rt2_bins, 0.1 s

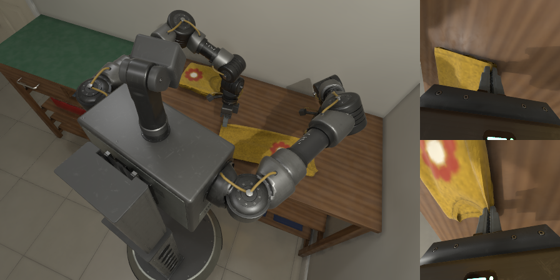R 596 -341 32, -23 -9 -97, 90 36 -25, 4. L 450 18 31, -23 -9 -97, 90 36 -25, 4. Base. Camera -163 -285 942, 46 28 -84, 58 -81 4

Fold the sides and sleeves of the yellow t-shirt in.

0 128 128 127 128 129 127 254 129 128 127 127 129 128 251 128 128 128
